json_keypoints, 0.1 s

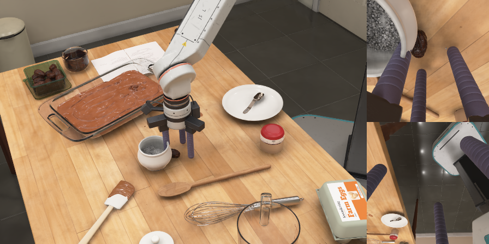R 433 41 252, 0 0 -100, 0 -100 0, 116. L 380 831 20, 0 0 -100, 18 -98 0, 55. Camera -8 1716 892, 30 -72 -63, -94 -35 -5
{"right": {"points": [433.7, 40.9, 371.6, 433.4, 108.8, 251.6, 433.4, -27.2, 251.7]}, "left": {"points": [380.2, 831.1, 139.9, 386.8, 794.0, 19.9, 373.4, 868.3, 19.9]}}

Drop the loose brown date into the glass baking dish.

{"right": {"points": [433.6, 40.9, 371.6, 433.4, 108.9, 251.6, 433.4, -27.1, 251.6]}, "left": {"points": [380.8, 831.8, 135.2, 385.8, 800.9, 15.2, 375.2, 862.5, 15.2]}}
